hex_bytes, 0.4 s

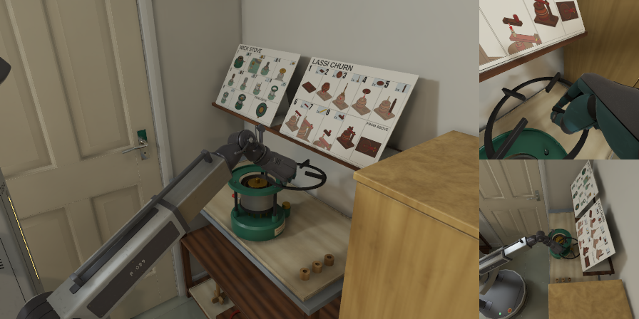R 149 562 1044, 24 78 58, 88 7 -47, 0, tips 16 42 122, 16 59 122, 7 33 70, -8 29 64, -17 31 56. Base. Camera 845, -1 43 90, 100 3 0

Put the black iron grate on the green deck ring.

7C049D7D48518327ABFF4800800800800800800800800800800800800800800800800800800
